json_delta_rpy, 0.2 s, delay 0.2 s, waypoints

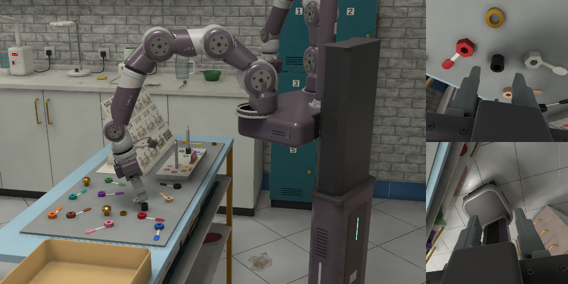R 357 -294 246, 1 -1 -100, -33 -94 0, 48. L 288 459 63, -17 -25 -95, 84 -54 0, 45. Base. Camera -841 1406 698, 63 -71 -31, -75 -66 -1

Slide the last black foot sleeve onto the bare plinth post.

{"right": {"position": {"x": 0.0, "y": 0.3, "z": 0.1}, "rotation": {"roll": 0.1, "pitch": 0.2, "yaw": 0.8}}, "left": {"position": {"x": 0.5, "y": 0.6, "z": -28.1}, "grip": 0.36}}
